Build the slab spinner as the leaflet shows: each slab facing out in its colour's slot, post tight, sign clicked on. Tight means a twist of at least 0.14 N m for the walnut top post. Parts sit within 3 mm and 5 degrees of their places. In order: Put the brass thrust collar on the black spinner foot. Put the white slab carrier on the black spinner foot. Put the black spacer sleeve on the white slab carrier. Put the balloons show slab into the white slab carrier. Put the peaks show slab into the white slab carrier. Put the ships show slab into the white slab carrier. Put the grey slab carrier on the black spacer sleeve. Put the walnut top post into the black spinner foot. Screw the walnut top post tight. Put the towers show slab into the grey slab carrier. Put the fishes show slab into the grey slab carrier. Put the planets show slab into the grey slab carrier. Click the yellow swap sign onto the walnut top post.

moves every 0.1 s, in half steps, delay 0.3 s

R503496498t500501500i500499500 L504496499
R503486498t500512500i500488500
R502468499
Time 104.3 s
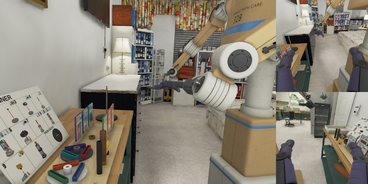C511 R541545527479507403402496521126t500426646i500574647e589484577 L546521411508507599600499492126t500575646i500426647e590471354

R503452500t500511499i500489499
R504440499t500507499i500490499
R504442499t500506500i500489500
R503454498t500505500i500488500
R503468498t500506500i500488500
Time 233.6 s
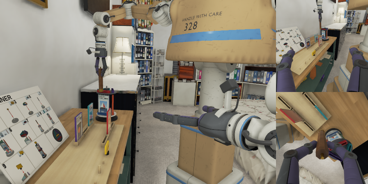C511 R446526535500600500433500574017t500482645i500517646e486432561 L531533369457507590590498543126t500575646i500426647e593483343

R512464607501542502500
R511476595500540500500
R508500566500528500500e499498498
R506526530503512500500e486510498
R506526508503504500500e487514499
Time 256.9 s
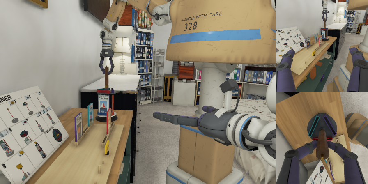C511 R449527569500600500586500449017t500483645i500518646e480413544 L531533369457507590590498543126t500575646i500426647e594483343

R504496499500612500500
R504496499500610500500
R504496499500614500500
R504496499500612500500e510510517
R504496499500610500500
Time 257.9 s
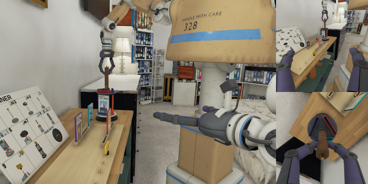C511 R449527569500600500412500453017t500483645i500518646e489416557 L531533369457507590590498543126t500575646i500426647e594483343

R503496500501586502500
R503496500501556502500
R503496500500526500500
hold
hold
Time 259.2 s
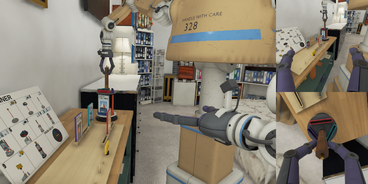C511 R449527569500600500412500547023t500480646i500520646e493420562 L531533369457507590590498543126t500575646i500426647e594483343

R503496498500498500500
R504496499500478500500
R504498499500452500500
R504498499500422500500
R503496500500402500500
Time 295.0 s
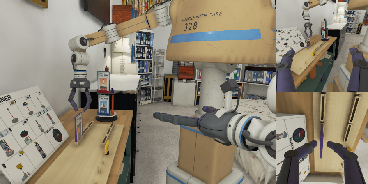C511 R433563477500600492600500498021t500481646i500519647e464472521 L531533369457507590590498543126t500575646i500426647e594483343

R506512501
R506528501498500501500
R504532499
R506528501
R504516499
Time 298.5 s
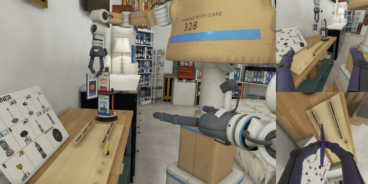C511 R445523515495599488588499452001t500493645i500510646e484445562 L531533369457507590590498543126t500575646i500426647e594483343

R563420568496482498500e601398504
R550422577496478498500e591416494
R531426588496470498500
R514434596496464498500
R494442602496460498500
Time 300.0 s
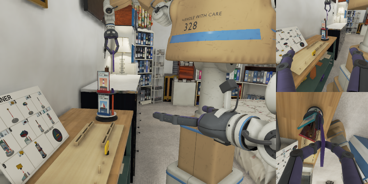C511 R457498579510598483598494521001t500493645i500510646e498412560 L531533369457507590590498543126t500575646i500426647e594483343

R503550498
R503526498
hold
hold
hold
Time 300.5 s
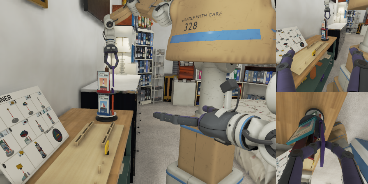C511 R457520579510598484597493522001t500493645i500510646e495425565 L531533369457507590590498543126t500575646i500426647e593483343

R504498502500502503500
R504500502499502506500
R504500502499502506500
R504502502
R503504500
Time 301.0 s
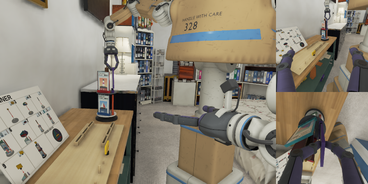C511 R457522579509598484598494521001t500493645i500510646e496425566 L531533369457507590590498543126t500575646i500426647e593483343

R503506498
R503506500
R504504502t500528481
R504504502
R503504500
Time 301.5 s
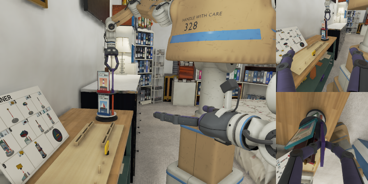C511 R456523579507598483598497520001t500493645i500510646e497426567 L531533369457507590590498543126t500575646i500426647e593483343

R505506497503500500500
R506508491507500503500
R505506489507500503500
R504502492506500501500
R505502497
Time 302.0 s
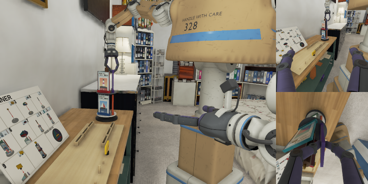C511 R457526579507598484598497520001t500493645i500510646e497427567 L531533369457507590590498543126t500575646i500426647e593483343

R504500499
hold
hold
hold
Rt500526484i500460472
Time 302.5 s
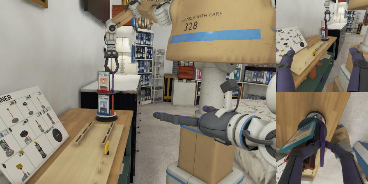C511 R457528578506599488598497520001t500493645i500510646e498427568 L531533369457507590590498543126t500575646i500426647e593483343

Rt500512494i500480490
Rt500499500i500500501
Rt500497500i500502500
Rt500496500i500504500
Rt500492500i500507500
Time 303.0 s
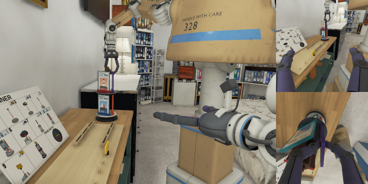C511 R457528578506599488598497520002t500492645i500511646e498427568 L531533369457507590590498543126t500575646i500426647e593483343

Rt500491500i500508500
Ri500504500
Rt500497500i500501500
Rt500500501
hold
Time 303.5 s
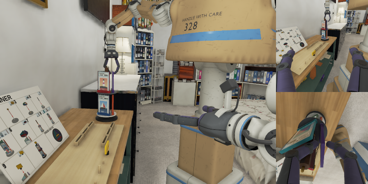C511 R457528578506599488598497520019t500482645i500518646e498427568 L531533369457507590590498543126t500575646i500426647e593483343

hold
hold
R504468499
R503434498
R504406495
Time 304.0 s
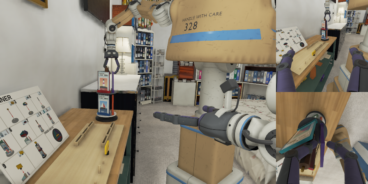C511 R457528578506599488598497520020t500481646i500519646e498427568 L531533369457507590590498543126t500575646i500426647e593483343

R505396487
R511426450500496500500
R517470414500494500500e528482502
R522506396500492500500
R523528391500492500500
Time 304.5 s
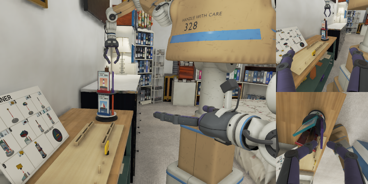C511 R457508575505599489598497520020t500481646i500518646e502416565 L531533369457507590590498543126t500575646i500426647e593483343

R520538390498494501500
R518540387496496501500
R517538390494500499500
R516538391492502499500
R514536392486506498500
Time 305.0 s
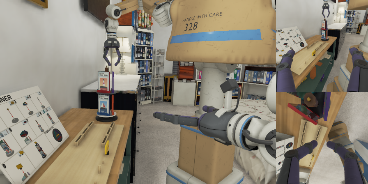C511 R462513546505599490596498527020t500481646i500518646e506416567 L531533369457507590590498543126t500575646i500426647e594483343

R512538389483508497500
R510538390483510497500
R510540390482512498500
R508544394483514500500
R509548395484512499500
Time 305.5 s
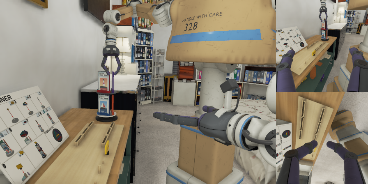C511 R465524516507598480597498523020t500481646i500518646e495428566 L531533369457507590590498543126t500575646i500426647e594483343

R512554396487512499500
R511558401488510501500
R510564404491510501500
R514568409494510502500
R515572411494510502500
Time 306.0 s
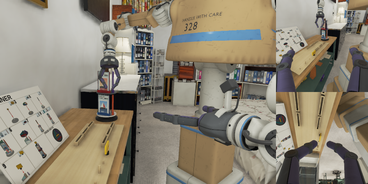C511 R466539487506594466599498511020t500481646i500518646e481448559 L531533369457507590590498543126t500575646i500426647e594483343

R513574415495508503500e485584430
R512578413497508502500
R512578413497508502500
R513580422497508502500
R510580431498506504500
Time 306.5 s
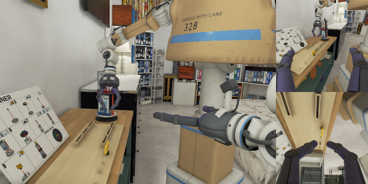C511 R469559461502592460600499503020t500481646i500518646e473473543 L531533369457507590590498543126t500575646i500426647e594483343

R507572458498504504500
R503556483
R502534499
hold
hold
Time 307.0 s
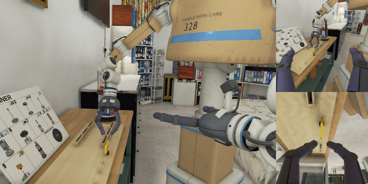C511 R471580444500591458600499498020t500481646i500518646e476492524 L531533369457507590590498543126t500575646i500426647e594483343

hold
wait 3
R500498503
hold
hold
hold
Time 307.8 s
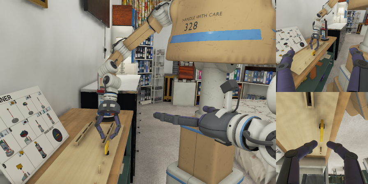C511 R471583444499591458600500498020t500481646i500518646e477494523 L531533369457507590590498543126t500575646i500426647e594483343

R503512500
R502528499500502500500
R502534499
R503532500
R502528503
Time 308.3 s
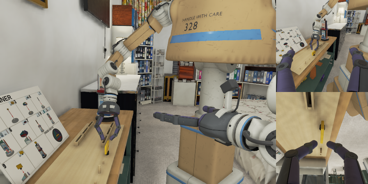C511 R471585444499591458600500497020t500481646i500518646e478494523 L531533369457507590590498543126t500575646i500426647e594483343

R503526500
hold
R503502500
hold
hold
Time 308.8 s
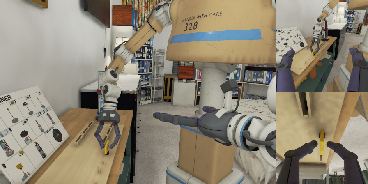C511 R471594444499591458600500497020t500481646i500518646e480498519 L531533369457507590590498543126t500575646i500426647e594483343

R501496502t500506500i500496501
hold
Rt500506500i500495500
Rt500506500i500494500
Rt500506500i500494500
Rt500506500i500494500
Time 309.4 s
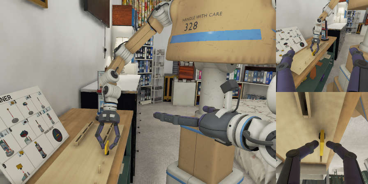C511 R471594444499591458600500497014t500486646i500516647e481499519 L531533369457507590590498543126t500575646i500426647e594483343

Rt500506497i500491496
Rt500518490i500473485
Rt500528481i500459470
Rt500531478i500456466
R503494500t500531479
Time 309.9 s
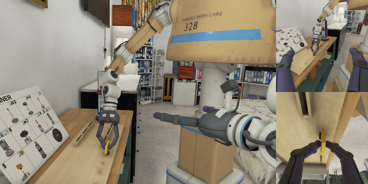C511 R470594444499591458600500497004t500491647i500512648e480499519 L531533369457507590590498543126t500575646i500426647e594483343

R503474500t500530480
R500454507500502500500i500456466
R487448534500516500500
R474450563499534498500
R464456584497544500500
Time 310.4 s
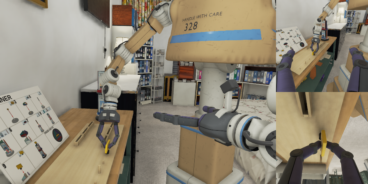C511 R471592444499591458600500497001t500493645i500511646e480498520 L531533369457507590590498543126t500575646i500426647e594483343

R460456599500552500500
R460454599500552500500
R464450597500550500500
R468444596500546500500
R473436593500544500500
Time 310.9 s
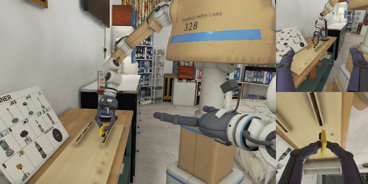C511 R463579461486591461594500466001t500493645i500511646e479488538 L531533369457507590590498543126t500575646i500426647e594483343

R478430589500540500500
R482426589500538500500
R484422585500534500500
R487418585500534500500
R488420583500534500500
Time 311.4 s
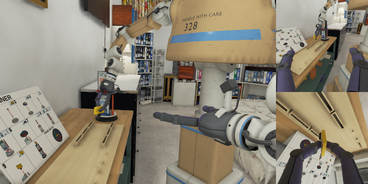C511 R454563487471591470571500429001t500493645i500511646e480466555 L531533369457507590590498543126t500575646i500426647e594483343

R489420581500532500500e527394510
R490420583500532500500
R491420587500536500500
R493422586502536499500
R491422585502538499500
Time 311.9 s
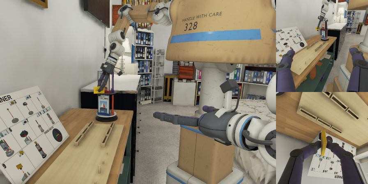C511 R449542510463591481545500411001t500493645i500511646e484435560 L531533369457507590590498543126t500575646i500426647e594483343

R493422586500540500500
R494422588500542500500
R495422590500542500500
R497426588500542500500
R497430588500542500500
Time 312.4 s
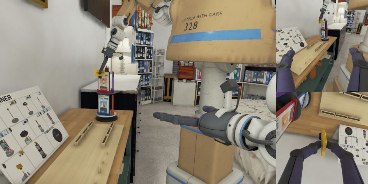C511 R446521534458591495511500401001t500493645i500511646e498410559 L531533369457507590590498543126t500575646i500426647e593483343

R500438583502538499500e536476492
R510472566502524499500e528502512
R516502547501512502500t500529481i500455465e517516520
R513512525501504502500
hold
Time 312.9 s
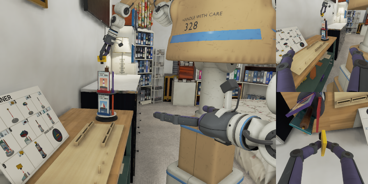C511 R445503558460591511472499404001t500493645i500511646e511398556 L531533369457507590590498543126t500575646i500426647e593483343

hold
R505496497
R507496503
R517500517493496505500
R525504529489494508500
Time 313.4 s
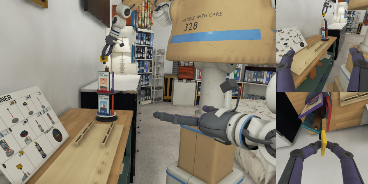C511 R446504565460591513467500406001t500493645i500511646e514400559 L531533369457507590590498543126t500575646i500426647e593483343

R523512523490494507500
R514518510
R503518500
R500516497
hold
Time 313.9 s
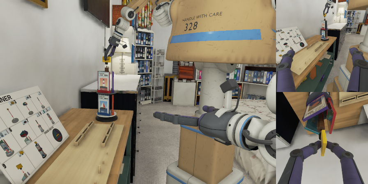C511 R450506569456590507471493405001t500493645i500511646e521403563 L531533369457507590590498543126t500575646i500426647e594483343

R504500499
R506498501498500501500
hold
R504496499
hold
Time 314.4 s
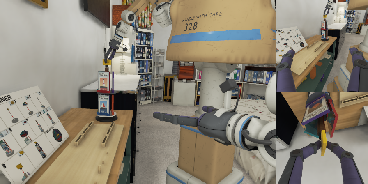C511 R450510569456590506471493405001t500493645i500511646e519405564 L531533369457507590590498543126t500575646i500426647e593483343

R504504499
R504510499
R504512499
R504516499
R504520499
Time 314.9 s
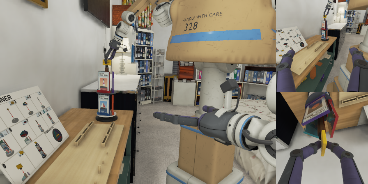C511 R450510569456590506471492405001t500493645i500511646e520406565 L531533369457507590590498543126t500575646i500426647e593483343

R504522499t500530480i500456467
hold
hold
R503512498
R503504498
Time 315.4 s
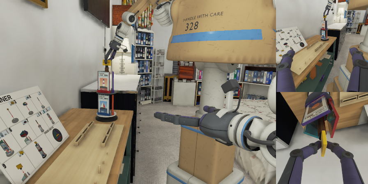C511 R450511569455589506471492405000t500494645i500511646e519407565 L531533369457507590590498543126t500575646i500426647e593483343

R504496499
R506490498
R505490497
R505490497
hold
hold
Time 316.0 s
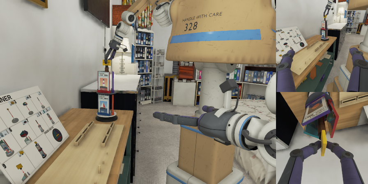C511 R450510569456590506471492405001t500493645i500511646e520406565 L531533369457507590590498543126t500575646i500426647e593483343

R506494498
R504496499
hold
hold
hold
Rt500516492i500475487
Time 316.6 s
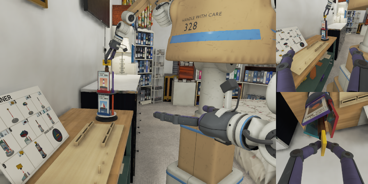C511 R450510569456590506471492405001t500493645i500510646e520406565 L531533369457507590590498543126t500575646i500426647e594483343

Rt500499500i500499500
Rt500498500i500502500
Rt500496500i500504500
R504498499t500490499i500510499
Rt500485500i500513500
Rt500488500i500508500
Rt500495500
hold
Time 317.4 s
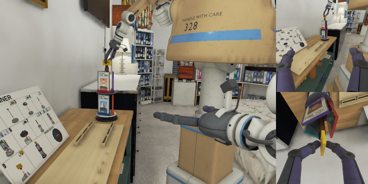C511 R450510569456590506471492405011t500487646i500515647e520406565 L531533369457507590590498543126t500575646i500426647e593483343

hold
Rt500500501
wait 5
R504496499
R506496498
hold
hold
hold
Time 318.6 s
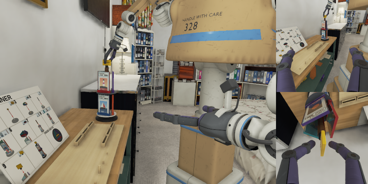C511 R450510569456590506471492405030t500476646i500523647e520406565 L531533369457507590590498543126t500575646i500426647e593483343

R510476500t500490500i500510500
R516456498
R519450496e535478487
R517454496e563528526
R516454498e578576558
R520444501e569598559
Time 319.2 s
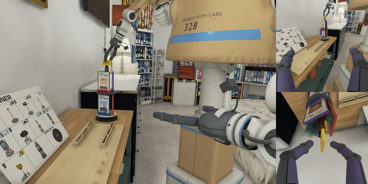C511 R452506569456590506471492405043t500469647i500529647e523403563 L531533369457507590590498543126t500575646i500426647e593483343

R527430500e546588541
R530420498e526562523
R533416494e513534511
R527428493e503514505
R522448497e498502501
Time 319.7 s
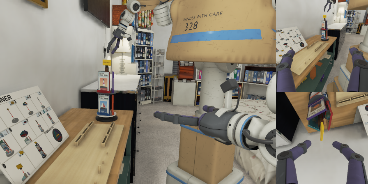C511 R457491568455589506471492405050t500466646i500533647e541419573 L531533369457507590590498543126t500575646i500426647e593483343

R514468500e497498500
hold
hold
hold
hold
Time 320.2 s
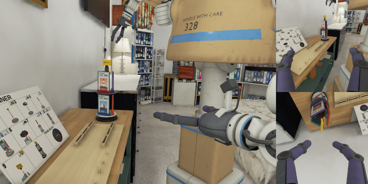C511 R463476567456589506471492405050t500466646i500533647e544424575 L531533369457507590590498543126t500575646i500426647e593483343

hold
hold
hold
hold
hold
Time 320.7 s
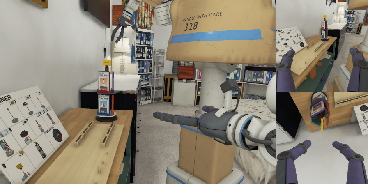C511 R463476567456590506471492405050t500466646i500533647e543424575 L531533369457507590590498543126t500575646i500426647e593483343

hold
hold
hold
hold
hold
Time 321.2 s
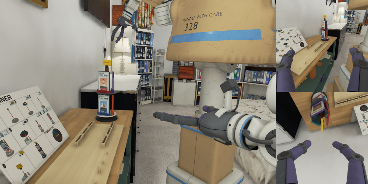C511 R463476567456590506471492405050t500466646i500533647e543424575 L531533369457507590590498543126t500575646i500426647e593483343

done
